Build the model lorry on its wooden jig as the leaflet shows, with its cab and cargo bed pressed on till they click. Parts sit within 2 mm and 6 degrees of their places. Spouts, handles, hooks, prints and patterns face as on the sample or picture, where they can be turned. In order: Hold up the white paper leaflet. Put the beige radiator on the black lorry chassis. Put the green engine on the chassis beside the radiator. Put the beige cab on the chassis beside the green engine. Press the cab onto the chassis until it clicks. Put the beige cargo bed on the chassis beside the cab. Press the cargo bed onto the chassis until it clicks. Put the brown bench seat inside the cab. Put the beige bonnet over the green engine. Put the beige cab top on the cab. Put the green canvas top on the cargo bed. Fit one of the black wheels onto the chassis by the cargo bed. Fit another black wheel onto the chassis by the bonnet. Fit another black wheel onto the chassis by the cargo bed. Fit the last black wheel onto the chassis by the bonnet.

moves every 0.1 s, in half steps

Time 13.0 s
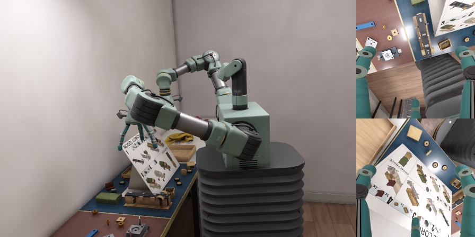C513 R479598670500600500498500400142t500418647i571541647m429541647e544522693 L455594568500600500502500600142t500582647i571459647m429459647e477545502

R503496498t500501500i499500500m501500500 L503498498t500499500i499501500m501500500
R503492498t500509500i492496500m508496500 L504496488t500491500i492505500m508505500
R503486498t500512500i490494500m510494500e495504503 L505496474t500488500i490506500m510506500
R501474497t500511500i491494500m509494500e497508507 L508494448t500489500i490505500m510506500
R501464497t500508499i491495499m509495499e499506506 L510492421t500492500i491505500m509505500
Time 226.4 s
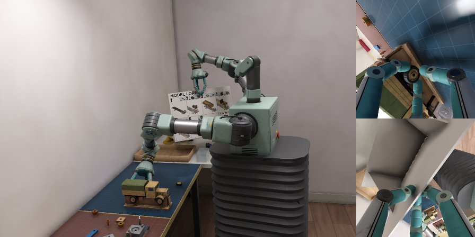C513 R528573751508597475530474408000t500492646i505505646m495505646e585539737 L445663598481565427516576563025t500516643i522493645m478493645e471579588

L500494493503498500500
L500492490506498499500
L498492489e494504481
L500494490504498498500e495510484
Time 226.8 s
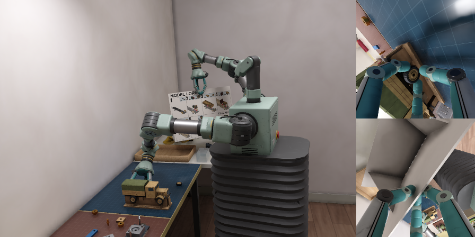C513 R528574751508597475530474408000t500492646i505505646m495505646e585539737 L445662597482567428516574565025t500516643i522493645m478493645e470579586

L500496490
L499498492
L498498489
L500496487
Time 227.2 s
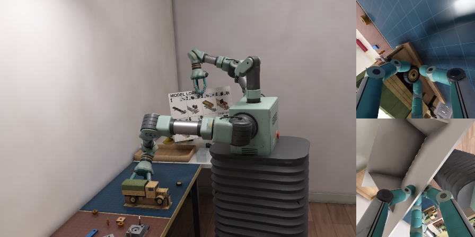C513 R528574751508597475530474408000t500492646i505505646m495505646e585539737 L444662596483568428516574566025t500516643i522493645m478493645e470579584

L499496484
L499496484
L498496483
L498496483i488500496
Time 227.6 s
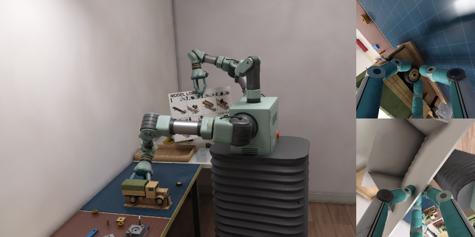C513 R529574751508597475530474408000t500492646i505505646m495505646e585539737 L444662595483568428516574566024t500516643i522495645m478494645e470579582

L498498483
L499498484
L500498487
hold
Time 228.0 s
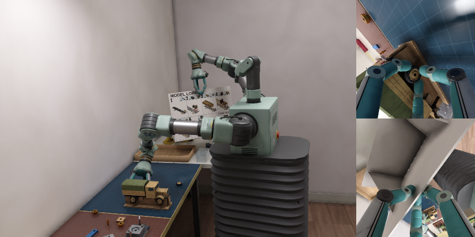C513 R529574751508597475530474408000t500492646i505505646m495505646e585539737 L444661594483568428516574566024t500516643i522496644m479495644e469579581

L501500496
L503500500
hold
L503500500
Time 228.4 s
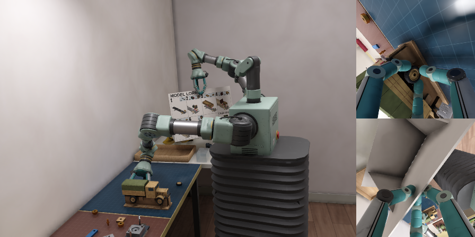C513 R528573751508597475530474408000t500492646i505505646m495505646e585539737 L444662594483567428516574565024t500516643i522495644m479494644e469579582

hold
hold
hold
hold
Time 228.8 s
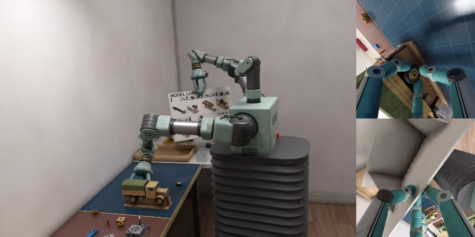C513 R528574751508597475530474408000t500492646i505505646m495505646e585539737 L444662594483567428516574565024t500516643i522494645m479494645e469579582

hold
hold
hold
hold
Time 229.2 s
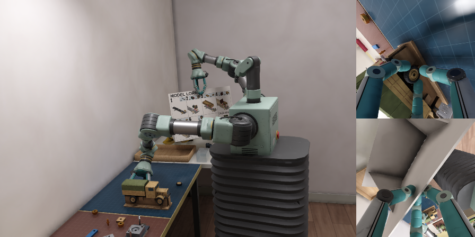C513 R528573751508597475530474408000t500492646i505505646m495505646e585539737 L444662594483567428516574565024t500516643i522494645m479494645e470579582

hold
hold
hold
hold
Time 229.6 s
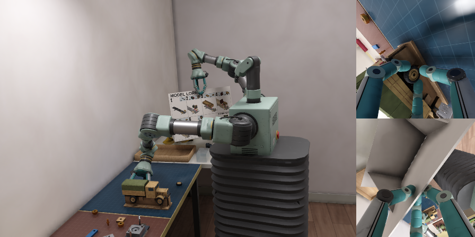C513 R528574751508597475530474408000t500492646i505505646m495505646e585539737 L444662594483567428516574565024t500516643i522494645m479493645e469579582

hold
hold
L503502500i489503496m511502496
L503504502t500503501i492501498m507500498
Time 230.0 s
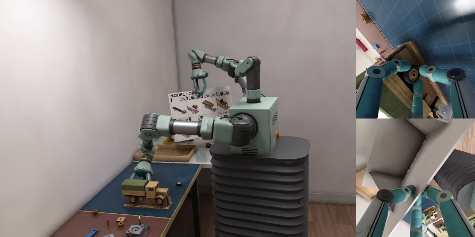C513 R528573751508597475530474408000t500492646i505505646m495505646e585539737 L444662594483567428516574565025t500516643i522494645m479493645e470579582

Lt500509502i499497500m500496500
L503504502t500513503i505494501m495493501
Lt500511503i505493502m495493502
L501500498i504493502m496494502
